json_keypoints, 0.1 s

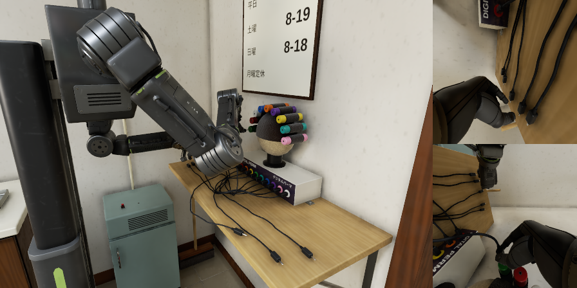R 555 100 213, 68 0 -73, 0 100 0, 2, tips 13 28 105, 14 49 106, 5 38 52, -9 36 47, -18 35 43. L 431 323 44, 3 68 -73, -100 4 0, 10, tips 13 -23 104, 13 -56 105, 5 -36 62, -8 -33 55, -18 -33 50. Base. Camera 43 -704 444, 43 86 -29, 89 -45 -2
{"right": {"points": [473.1, 99.8, 301.0, 554.5, 88.4, 212.8, 554.5, 110.8, 212.8], "thumb": [13.0, 28.1, 104.5], "index": [13.7, 48.6, 105.6], "middle": [5.2, 37.6, 52.5], "ring": [-8.7, 35.8, 46.7], "little": [-18.1, 35.0, 42.8]}, "left": {"points": [428.2, 241.5, 131.6, 416.3, 323.4, 43.5, 446.5, 322.4, 43.6], "thumb": [12.7, -23.2, 104.5], "index": [12.8, -55.6, 105.3], "middle": [5.5, -36.3, 62.4], "ring": [-8.4, -33.3, 55.0], "little": [-18.1, -32.8, 50.3]}, "base": [0.0, 0.0, 0.000]}

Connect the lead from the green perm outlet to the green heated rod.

{"right": {"points": [473.2, 100.1, 300.7, 554.6, 89.8, 212.5, 554.6, 109.8, 212.5], "thumb": [15.5, 40.4, 100.5], "index": [15.5, 36.3, 100.9], "middle": [5.1, 37.6, 53.2], "ring": [-9.0, 35.2, 47.2], "little": [-17.7, 35.0, 42.9]}, "left": {"points": [428.3, 242.1, 129.4, 416.0, 324.2, 41.4, 446.2, 323.3, 41.5], "thumb": [12.8, -23.2, 104.5], "index": [12.0, -55.4, 105.1], "middle": [5.4, -36.4, 61.7], "ring": [-8.4, -33.3, 55.1], "little": [-17.9, -32.8, 50.3]}}
